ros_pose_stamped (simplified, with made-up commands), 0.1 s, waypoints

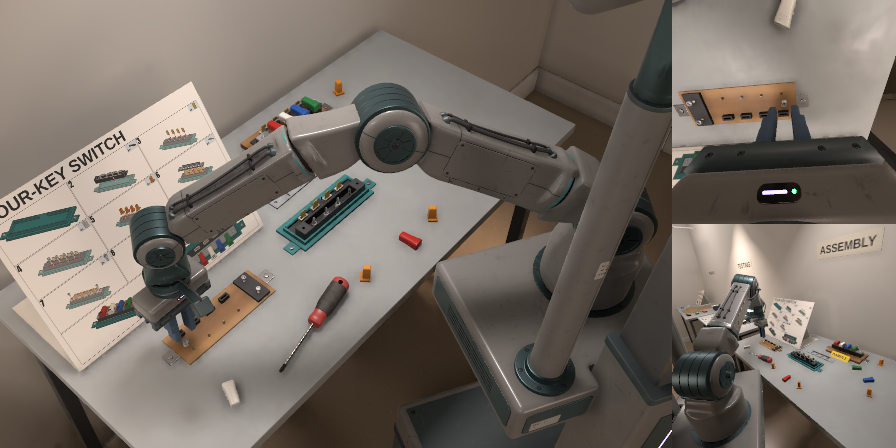R 193 650 53, 0 -1 -100, -50 87 -1, 20. Base. Camera -538 646 1076, 63 -22 -75, -33 -95 1
pose: {position: {x: 0.1932, y: 0.6498, z: 0.0528}, orientation: {x: 0.260, y: -0.966, z: 0.003, w: 0.001}}
gripper: {position: 0.0196}
base: {forward: 0.0000, left: 0.0000, turn_left: 0.000}

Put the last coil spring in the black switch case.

pose: {position: {x: 0.1936, y: 0.6503, z: 0.0264}, orientation: {x: 0.259, y: -0.966, z: 0.003, w: 0.001}}
base: {forward: -0.0003, left: 0.0000, turn_left: 0.000}
